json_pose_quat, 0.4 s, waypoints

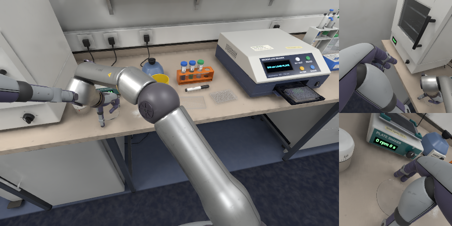R 621 33 15, 2 3 -100, 82 -58 0, 106, tips 17 -13 136, 28 115 137, 6 116 138, -11 31 88. L 286 100 389, 67 -28 -68, -31 -95 9, 106, tips 17 12 136, 28 -115 137, 6 -116 138, -18 -116 134. Camera 45 -30 546, 65 -26 -72, -37 -93 0
{"right": {"position": [0.621, 0.033, 0.015], "rotation": [0.008, -0.887, -0.461, -0.015], "gripper": 0.106, "thumb": [0.017, -0.013, 0.136], "index": [0.028, 0.115, 0.137], "middle": [0.006, 0.116, 0.138], "ring": [-0.011, 0.031, 0.088]}, "left": {"position": [0.286, 0.100, 0.389], "rotation": [0.102, 0.908, -0.129, 0.385], "gripper": 0.106, "thumb": [0.017, 0.012, 0.136], "index": [0.028, -0.115, 0.137], "middle": [0.006, -0.116, 0.138], "ring": [-0.018, -0.116, 0.134]}}

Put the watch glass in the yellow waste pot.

{"right": {"rotation": [0.009, -0.887, -0.461, -0.014], "gripper": 0.084, "thumb": [0.017, 0.005, 0.137], "index": [0.027, 0.103, 0.139], "middle": [0.005, 0.103, 0.138]}}
